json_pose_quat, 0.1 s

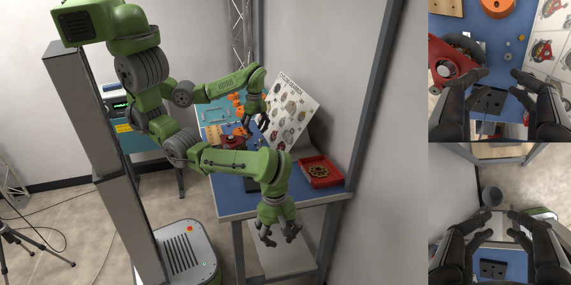R 286 -576 131, 10 -2 -99, -97 24 -10, 25, tips 18 -20 146, 18 21 147, -18 21 147, -18 -20 147. L 502 -76 138, -1 0 -100, 99 -15 -1, 35, tips 19 25 147, 18 -26 147, -18 -25 147, -18 25 146. Base. Camera 9 -951 759, 27 79 -56, 92 -38 -11
{"right": {"position": [0.286, -0.576, 0.131], "rotation": [0.034, -0.616, 0.786, -0.037], "gripper": 0.025, "thumb": [0.018, -0.020, 0.146], "index": [0.018, 0.021, 0.147], "middle": [-0.018, 0.021, 0.147], "ring": [-0.018, -0.020, 0.147]}, "left": {"position": [0.502, -0.076, 0.138], "rotation": [0.004, -0.758, -0.653, 0.002], "gripper": 0.035, "thumb": [0.019, 0.025, 0.147], "index": [0.018, -0.026, 0.147], "middle": [-0.018, -0.025, 0.147], "ring": [-0.018, 0.025, 0.146]}, "base": [0.000, 0.000, 0.000]}

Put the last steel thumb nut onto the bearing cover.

{"right": {"rotation": [0.033, -0.616, 0.786, -0.038]}, "left": {"position": [0.523, -0.073, 0.100], "rotation": [0.000, -0.780, -0.626, 0.000], "thumb": [0.019, 0.026, 0.147], "index": [0.018, -0.025, 0.147]}}
